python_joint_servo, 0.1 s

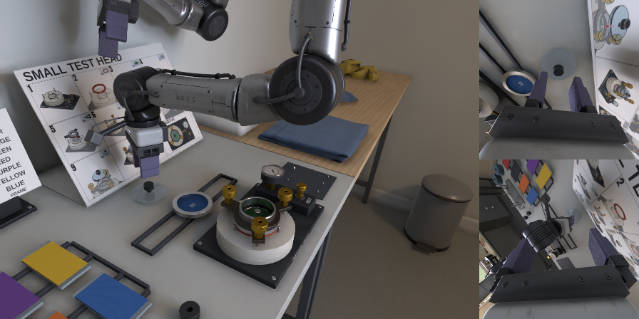R joints 18 10 -43 114 41 -90 35, 375 42 315, 3 54 -84, 37 -79 -50, 94. L joints -5 12 -30 96 8 -85 55, 312 137 78, 0 0 -100, 40 -91 0, 40. Torso joints 671. Base. Camera 204 797 464, -13 -87 -49, -99 11 6
right.servo_j([0.308, 0.179, -0.758, 1.985, 0.708, -1.578, 0.614])
right.gripper.move(0.094)
left.servo_j([-0.090, 0.215, -0.530, 1.675, 0.136, -1.487, 0.958])
left.gripper.move(0.040)
torso.move(0.671)
base.move(0.000, 0.000, 0.000)

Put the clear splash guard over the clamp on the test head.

left.servo_j([-0.090, 0.213, -0.531, 1.660, 0.134, -1.474, 0.956])
